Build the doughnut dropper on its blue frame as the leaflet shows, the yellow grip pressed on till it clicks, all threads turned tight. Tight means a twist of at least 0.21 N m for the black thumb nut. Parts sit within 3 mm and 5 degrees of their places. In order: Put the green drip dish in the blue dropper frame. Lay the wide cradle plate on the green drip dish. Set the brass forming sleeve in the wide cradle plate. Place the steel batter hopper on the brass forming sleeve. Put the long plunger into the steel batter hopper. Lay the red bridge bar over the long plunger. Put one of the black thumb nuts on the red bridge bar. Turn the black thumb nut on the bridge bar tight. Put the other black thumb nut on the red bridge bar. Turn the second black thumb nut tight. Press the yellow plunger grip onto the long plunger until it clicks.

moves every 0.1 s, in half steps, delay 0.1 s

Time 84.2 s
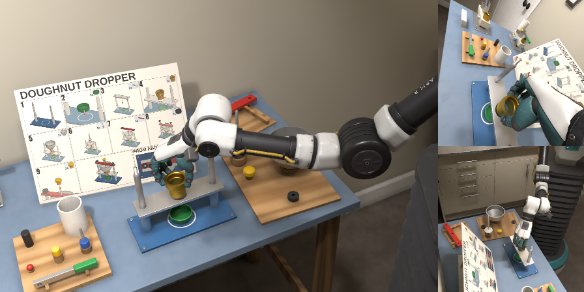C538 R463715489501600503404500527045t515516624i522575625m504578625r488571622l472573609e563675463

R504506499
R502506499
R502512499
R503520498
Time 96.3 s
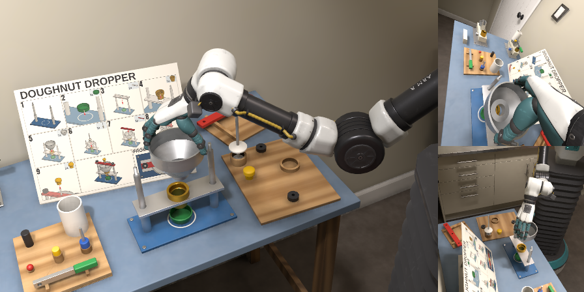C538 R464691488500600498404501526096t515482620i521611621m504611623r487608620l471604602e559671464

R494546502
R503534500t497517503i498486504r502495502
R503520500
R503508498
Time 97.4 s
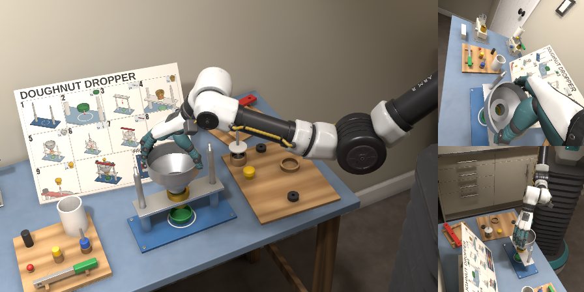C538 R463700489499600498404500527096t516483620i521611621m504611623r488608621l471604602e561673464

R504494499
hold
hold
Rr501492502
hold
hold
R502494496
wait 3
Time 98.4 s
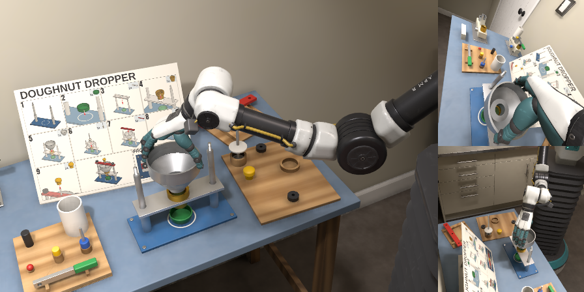C538 R463700489499600498404500527096t516482620i521611621m504611623r487608621l471604602e561673464

R502498496503500500500
R502500496504500499500
R504504495506500498500
R505504497506500498500
R504506495
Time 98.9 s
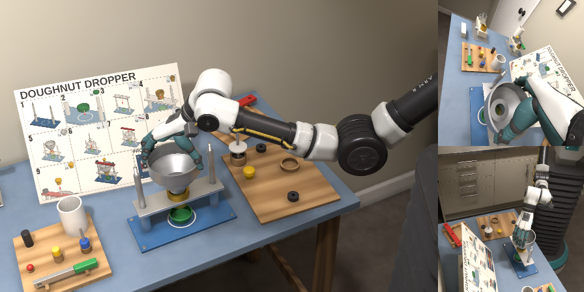C538 R463701488500600501404500527096t516482620i521611621m504611623r487608621l471604602e561674463

R503506498
R502508499
R502508499
R503512498
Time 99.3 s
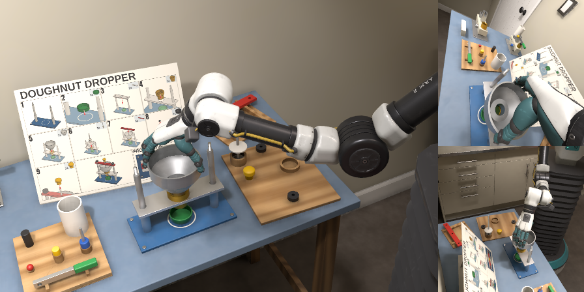C538 R463702488500600502404500527096t516483620i521611621m504611623r487608621l471604602e562674463

R502508496t496517503r502492502
R500502497
R500498497
hold
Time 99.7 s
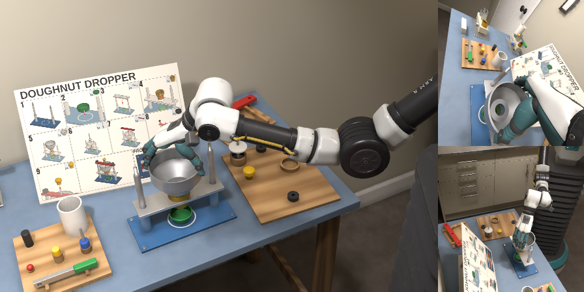C538 R464705488500600502404500527096t516482620i521611621m504611623r487608621l471604602e562674463

hold
R502496499t498508502i499493503m500492502r501496501
Rt499500500i500500501m500500501r500500501
Rt500498499i500502499m500502499r500502499l500502499
Rt499496497i500503497m500504497r500504497l500505497
Rt499493496i500510492m500510492r500517488l500512491
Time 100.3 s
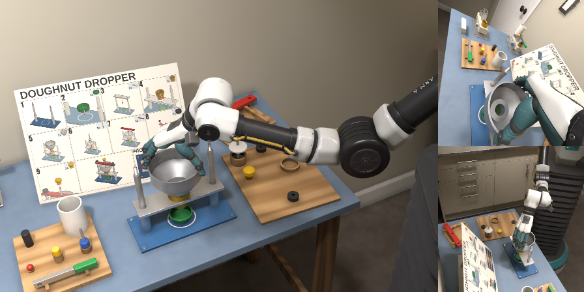C538 R463705488500600502404500527096t516480619i521614620m504613623r487610621l471605601e562674463

Rt501489493i500510492m500510492r500514490
Rt497494495i500505496r500508494l500508493
Rt499498498m500502498l500504496
R503492498
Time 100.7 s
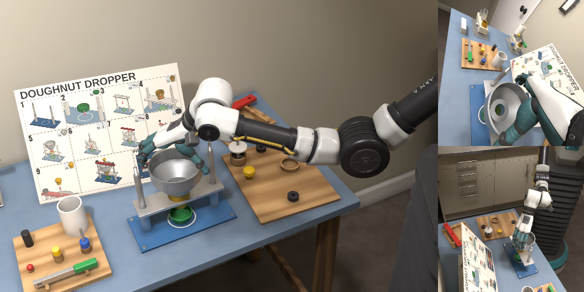C538 R463705488500600502404500527096t515470613i521622613m504623615r487624611l471617592e562674463

R503482498i500500501
R502468496
R500454497
R500452497
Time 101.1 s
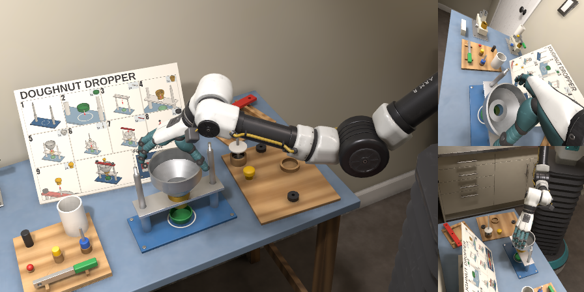C538 R464702488500600502404500527096t515472614i521622614m504623615r487623611l471618591e562674463

R502462499
R503478498
hold
hold
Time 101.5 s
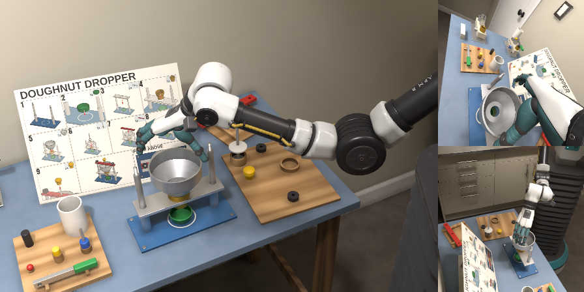C538 R464696488500600502404500527096t515472614i521622614m504623615r487623611l471619590e560672463

R500496497
hold
Rl500500501
Rt500501501i499498502m500492502r500498501
Rt501506504i497493505m500462502r500476507l500493506
Rt500511507i495487508m501433483r501436496l503459516
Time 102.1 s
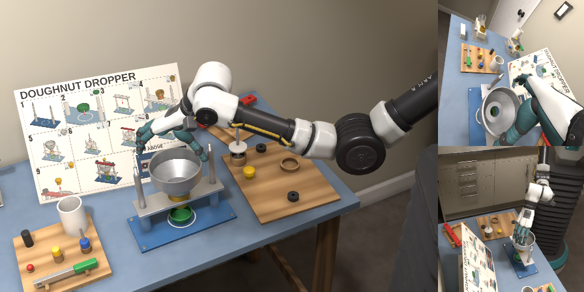C538 R463696488500600502404500527096t515472614i521622614m504621615r487623611l471619591e560672463

Rt501514508i495486508m502436463r502425469l507429498
Rt502510506m502462461r503447451l507433465
Rt501506503r502480461l504463457
Rt499502501m501497491r501496486l502492471
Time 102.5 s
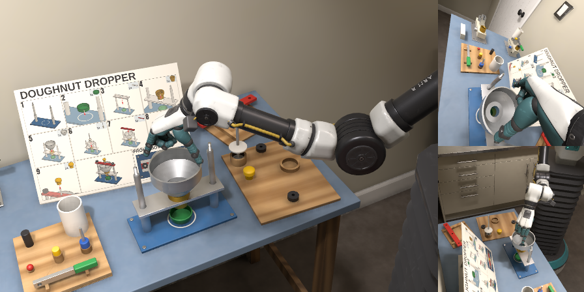C538 R463696488500600502404500527074t517486623i515605624m506545580r489541577l478540578e560672463

Rm500499496r500500498
Rt499506501i500495501r500500497l500500496
Rt500512501i500488501
Rt500516501i500488500
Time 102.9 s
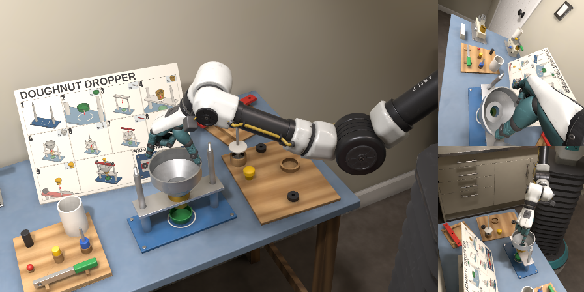C538 R463696488500600502404500527069t515489623i515602625m506544574r490540569l479539561e560672463

Rt500513500
Rt500513500i500491499
Rt500514500i500487500
Rt500513500i500487500
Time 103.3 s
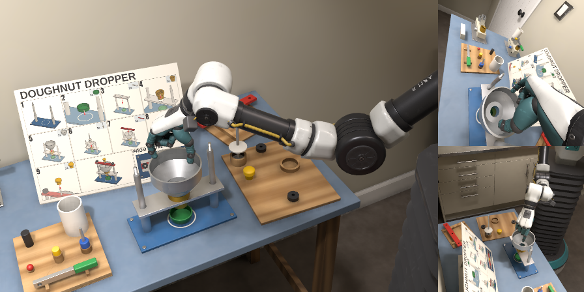C538 R463696488500600502404500527044t515507624i515588625m506544574r490540567l478539560e560672463

Rt500511500i500488500
Rt500509500i500488500
Rt500508500i500490500
Rt500507500i500495500
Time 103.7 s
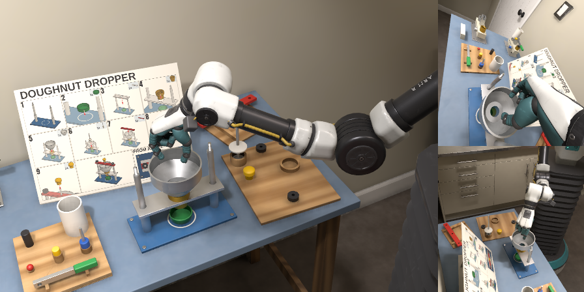C538 R463696488500600502404500527019t515522624i515570625m506544574r490540567l478539560e560672463

Rt500503500i500497500
Rt500499500i500499500
Rt500506498i500492498m500500499r500500499l500501499
R503496498t500501500i500499500m500500501l501500500
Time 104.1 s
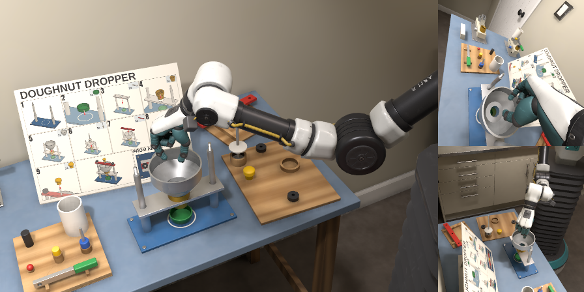C538 R463696488500600502404500527013t515526624i516566625m506544574r490540567l478539560e560672463

R507496503500502500500t500510498i501491498m500500499r500500498l501500499
R511494509500504500500t502518494i503483494m500500497r500500497l501500497
R522490528498510501500t499498501i499503501m500500501r500500501l500500501
R536488548498514501500m500500502l500500501
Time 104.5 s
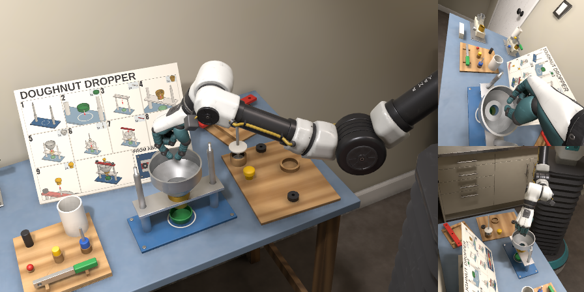C538 R465695490500600502404500528000t516540621i517552622m506544572r490540564l479539558e560673463

R552488571498518501500t499489503r500500502
R562488586497518502500
R571488594496514501500
R574490595496508501500
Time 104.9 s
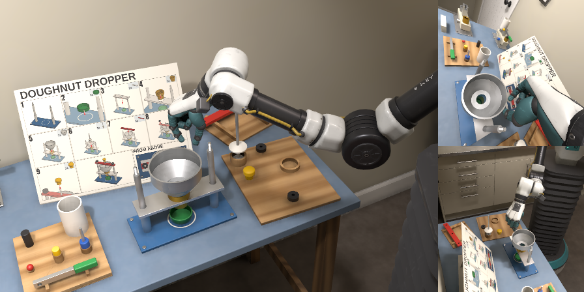C538 R474694504499600500408499539010t515529624i515564626m506544575r490540566l479539559e565677471

R575494594496504501500
R576496591497502502500
R575498589497502502500
R573500588496502501500
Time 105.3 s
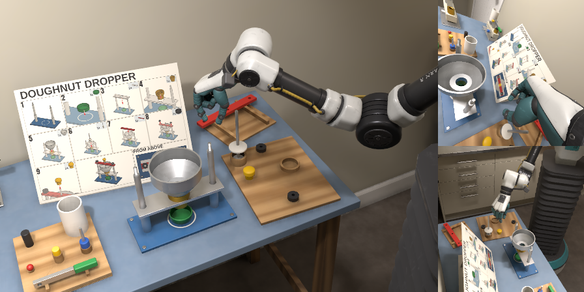C538 R487693522498600497409500542010t515528624i515565626m506544575r490540566l479539559e578680490

R565504579496502501500
R556506566496502501500
R540510547498502501500
R529510531498502501500
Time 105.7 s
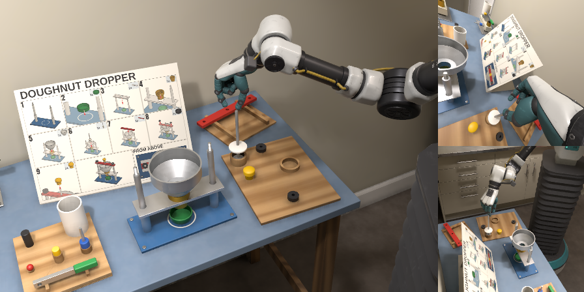C538 R499695537498600494410500543010t515528624i515565626m506544575r490540566l479539559e594676509

R515512514
R506510505
R502508499
R500504497
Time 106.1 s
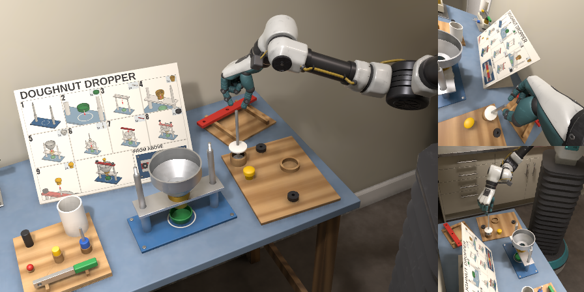C538 R502697540497600494410500543010t515528624i515565626m506544575r490540566l479539559e600674515

hold
hold
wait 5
R502510499
R501526502
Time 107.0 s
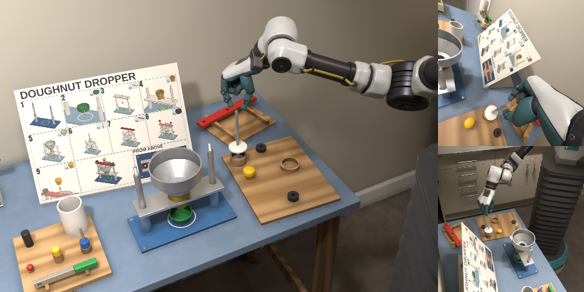C538 R502698540497600494410500543010t515528624i515565626m506544575r490540566l479539559e600675514

R502550503
R502564503
R501570502
R500566497
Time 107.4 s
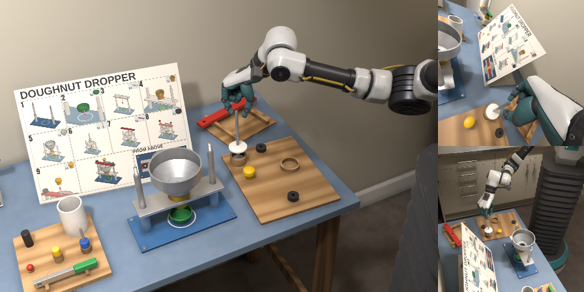C538 R502706541497600494410500543010t515528624i515565626m506544575r490540566l479539559e601677512

R499546496
R499530491
hold
hold
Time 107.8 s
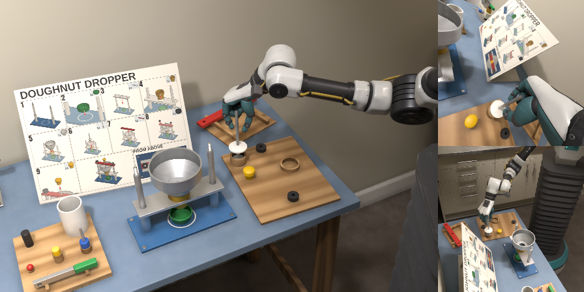C538 R502717540497600494410500543011t515528624i515565626m506544575r490540566l479539559e601680508

R500496497
Rt500505500i501494500
hold
Ri501494500
Rt500504500i500494500
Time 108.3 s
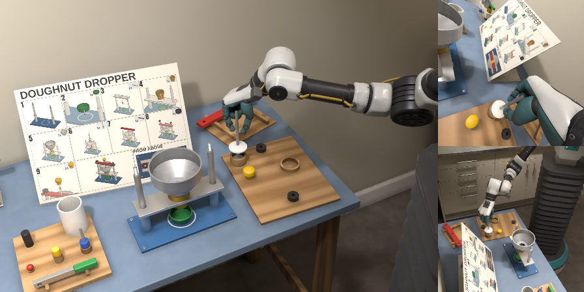C538 R501717540497600494410500543004t515532624i516560626m506544575r490540566l479539559e600680507

Rt500504500i500494500
Ri501493499
Rt500501500i501497499
Rt500504499i501494498m500500499r500500499
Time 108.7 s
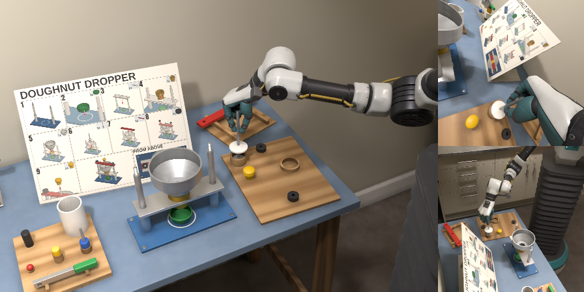C538 R501717540497600494410500543000t515535625i516555626m506544575r490540566l479539559e600680507

Rt501509497i501491497m500500497r500500497l500500498
Rl501500497
Rt501509497i501491497m500500497r500500497
R502488499m500500497r500500497l501501497
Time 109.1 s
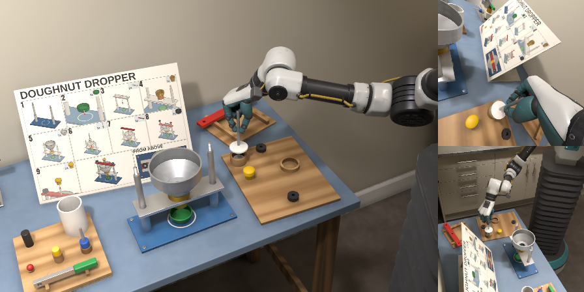C538 R501717540497600494410500543000t515536624i516554626m506544572r490540564l479539558e600680507

R502478499m500500497r500500497
R502464499m500500497r500500497l500500498
R500458497m500500497r500500497l500500498
R500460497
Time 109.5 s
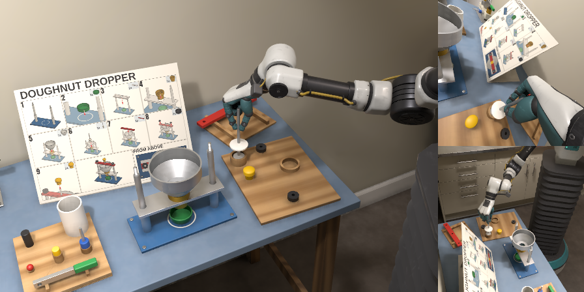C538 R501715540497600494410500543000t515536624i516554626m506544569r490540561l479540555e601679508

R500472497m500500497r500501498l500501498
R500484497
Rm500500497r500501498
hold
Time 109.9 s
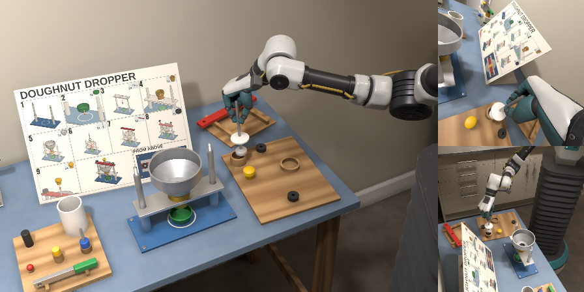C538 R501709540497600494410500543000t515536624i516554626m506544565r490540558l479540552e600678510

Rm500501498r499501499l500501499
hold
R500494497
R500490497r500502499
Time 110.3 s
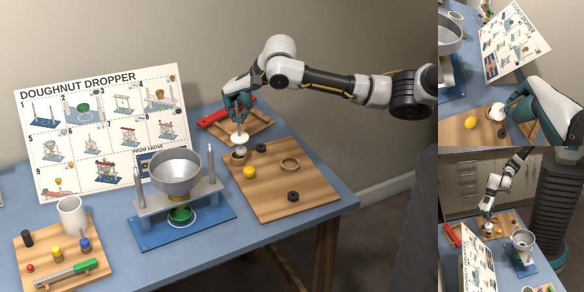C538 R501709540497600494410500543000t515536624i516554626m506545563r490541557l478541551e600678510

R499480496
R498468494
R492452489
R485438481500498500500
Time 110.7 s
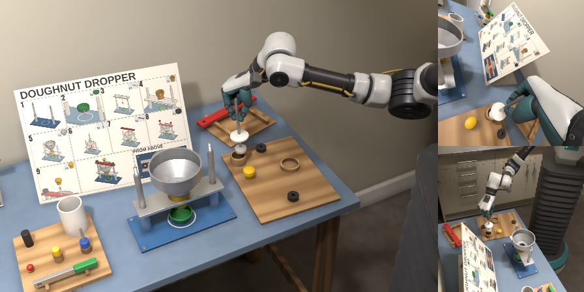C538 R501707540497600494410500543000t515536624i516554626m506545563r490543556l478542551e600677511

R474424469
R465416456501496502500
R454410444501496502500
R447408437
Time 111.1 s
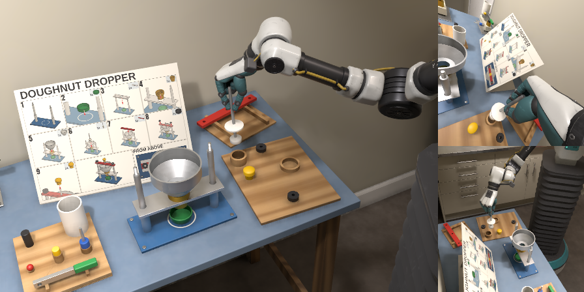C538 R497694535497600494409500542000t515536624i516554626m506545563r490543556l478542551e593676509

R441414429
R436418423501500502500
R434430419501502502500
R433438415501504502500
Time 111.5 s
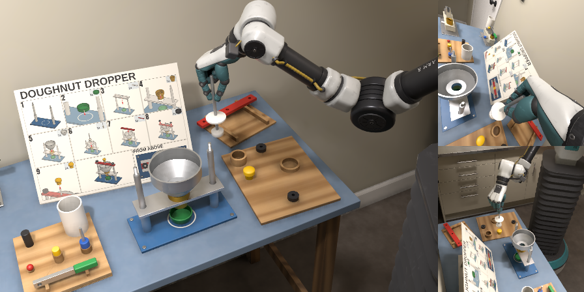C538 R486679522496600494409499541000t515536624i516554626m506545563r490543556l478542551e574674496

R435452411
R440466408501504502500
R447482413
R454494420
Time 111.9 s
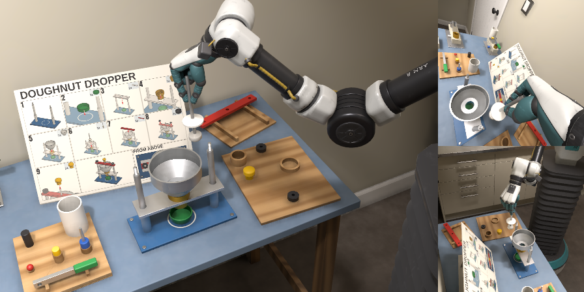C538 R473670506495600495410498543000t515536624i516554626m506545563r490543556l478542551e559669478

R463504433501500502500
R474514445
R483524461
R490532475500500503500
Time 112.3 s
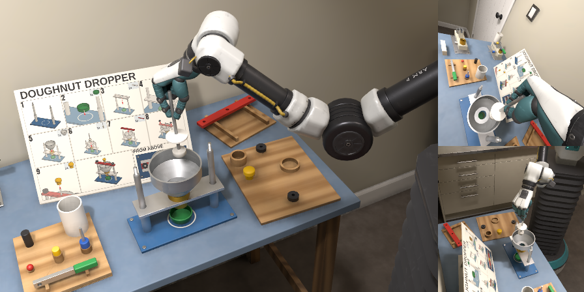C538 R465670493495600495410497544000t515536624i516554626m506545563r490543556l478542551e554666466

R495540486
R500548493
R502552496
R502552496
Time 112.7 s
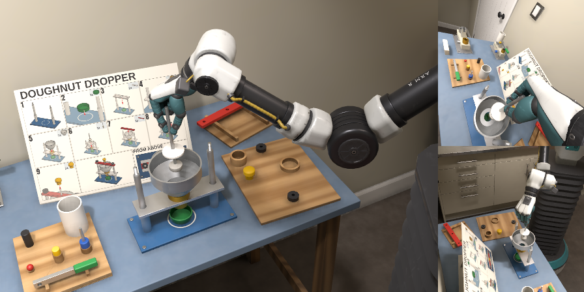C538 R464678490494600495410496544000t515536624i516554626m506545563r490543556l478542551e556669463

R502544496
R502534496
R502522499
R502512499
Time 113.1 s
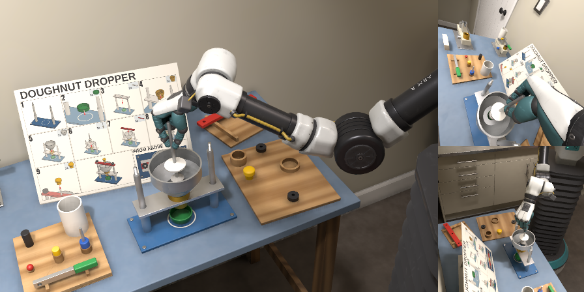C538 R464688490493600495410496544000t515536624i516554626m506545563r490543556l478542551e560672463

R502504499
hold
hold
hold
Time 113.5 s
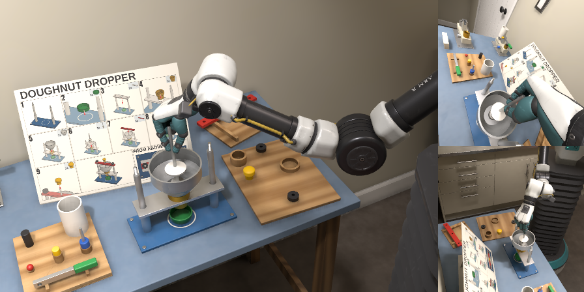C538 R464690490493600495410496544000t515536624i516554626m506545563r490543556l478542551e560673463

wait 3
R502496499
R500498500
R498498501
R500498500
R502498499
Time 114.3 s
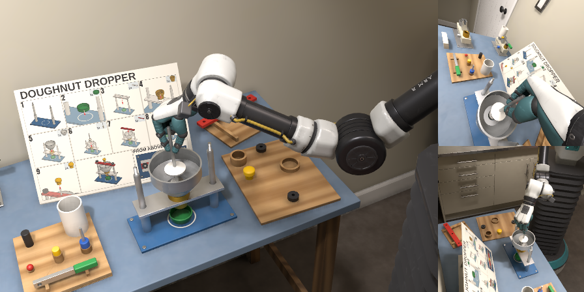C538 R463690490493600495410496544000t515536624i516554626m506545563r490543556l478542551e560672463

R503500498
R503500498
R503502498t502509498
hold
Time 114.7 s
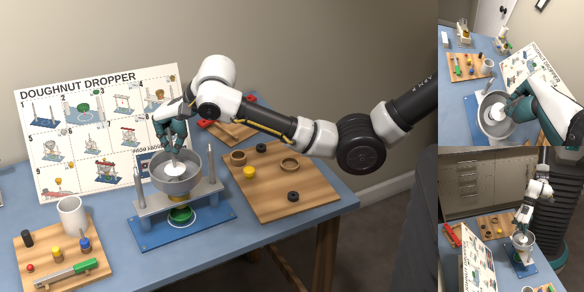C538 R463691490493600495410496544000t515536624i516554626m506545563r490543556l478542551e560673463

hold
hold
hold
hold
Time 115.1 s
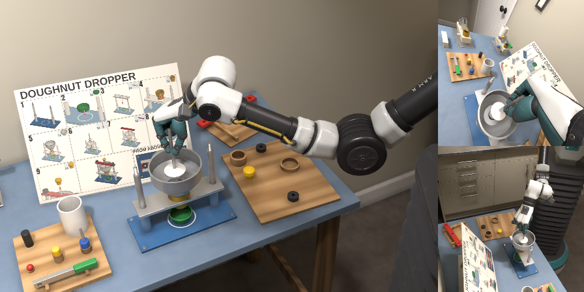C538 R463691490493600495410496544000t516536624i516554626m506545563r490543556l478542551e560673463

R500506497
R502518496
R503532498
R503538498
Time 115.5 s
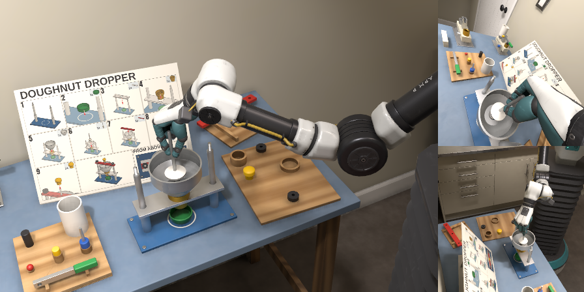C538 R463695490493600495410496544000t516536624i516554626m506545563r490543556l478542551e561674463

R503538498
R503532498501500502500
R503522498
R505514497
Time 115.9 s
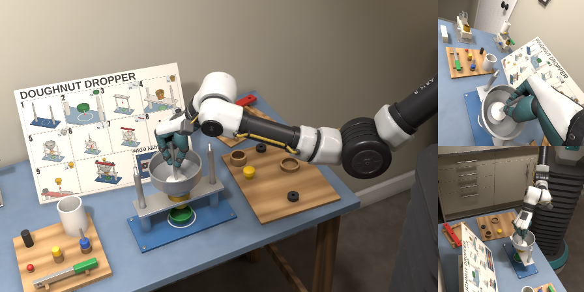C538 R464702490493600495410496544000t516536624i516554626m506545563r490543556l478542551e564676463

R503504498
hold
hold
hold
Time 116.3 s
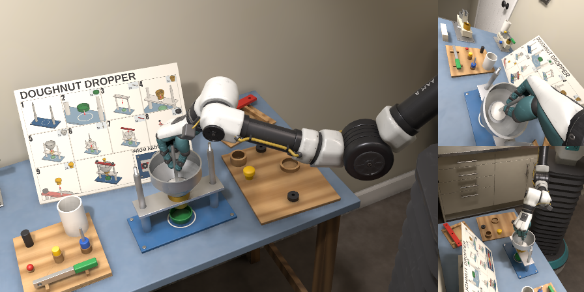C538 R464703490493600495410496544000t516536624i516554626m506545563r490543556l478542551e564676463

Rt500507498i501493498
Rt500502499i500498499
Rt500499500i500501500
Rt500497500i499503500
Rt500495500i499505500
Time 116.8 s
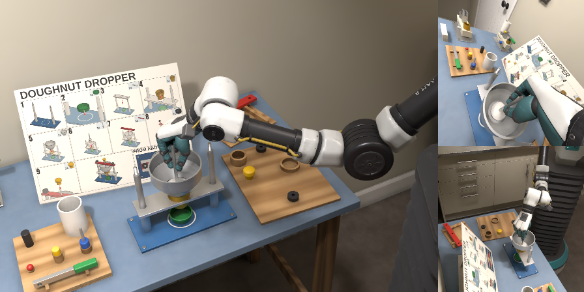C538 R464703490493600495410496544001t516535625i516556626m506545563r490543556l478542551e564676463

Rt500491500i499511499m500499505r500498504l500500503
Rt499495500i499509499m500499504r500499504l500499503
Rm500499507r500498507l501498506
Ri500501500m500500504l500499503
